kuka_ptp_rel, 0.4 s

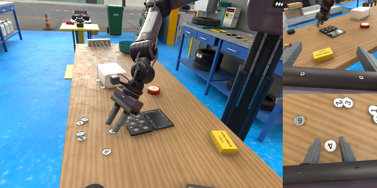R joints 39 59 -67 79 -26 -33 -75, 582 -426 829, 54 -21 -82, -36 -93 0, 36. L joints 17 70 -74 115 6 30 -157, 339 67 960, 28 -95 -13, -94 -25 -21, 110. Torso joints 816. Camera 964 -135 1228, -78 -39 -49, -48 87 7

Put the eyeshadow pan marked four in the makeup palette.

R: PTP_REL {A1 -0.44, A2 -1.10, A3 -0.64, A4 -1.70, A5 1.58, A6 0.53, A7 -0.84}
